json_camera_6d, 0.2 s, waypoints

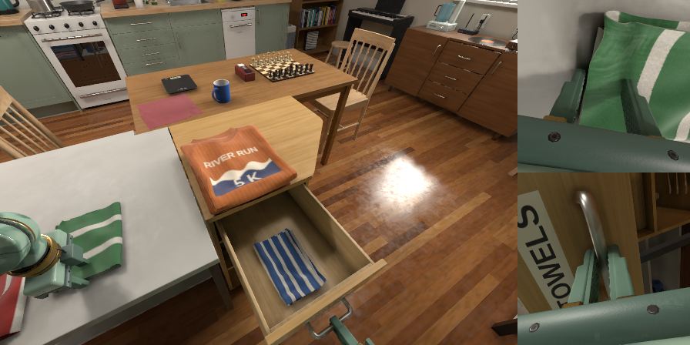R 195 386 532, -42 -35 84, 17 88 45, 12. L -410 232 484, -7 60 80, -42 -74 52, 40. Base. Head 0 46. Camera 1285, 0 -70 -72
{"right": {"position": [0.195, 0.386, 0.532], "rotation": [0.894, -0.328, 0.305, 0.168, 0.876, 0.452], "gripper": 0.012}, "left": {"position": [-0.410, 0.232, 0.484], "rotation": [-0.903, 0.304, -0.304, -0.425, -0.739, 0.522], "gripper": 0.040}, "base": [0.000, 0.000, 0.000], "head": [0.000, 0.800]}

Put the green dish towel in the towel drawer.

{"right": {"position": [0.194, 0.383, 0.534], "rotation": [0.895, -0.327, 0.304, 0.165, 0.875, 0.455], "gripper": 0.006}, "left": {"position": [-0.411, 0.231, 0.487], "rotation": [-0.903, 0.304, -0.305, -0.424, -0.752, 0.505], "gripper": 0.035}, "base": [0.000, 0.000, 0.000], "head": [0.001, 0.800]}
